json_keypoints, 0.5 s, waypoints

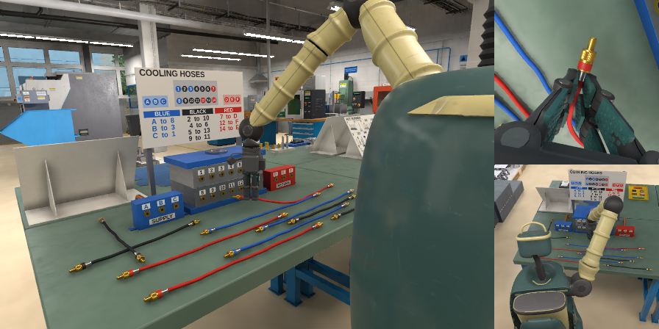R 672 -361 66, 3 2 -100, 47 -88 0, 9. Base. Camera 73 458 391, 59 -78 -21, -80 -59 -3
{"arm": {"points": [668.7, -362.8, 185.6, 665.6, -347.8, 65.7, 679.3, -373.7, 65.7]}, "base": [0.0, 0.0, 0.000]}

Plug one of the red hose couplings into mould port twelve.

{"arm": {"points": [672.1, -411.0, 193.8, 677.3, -399.2, 73.8, 674.3, -424.1, 73.8]}, "base": [0.1, 0.0, 0.000]}
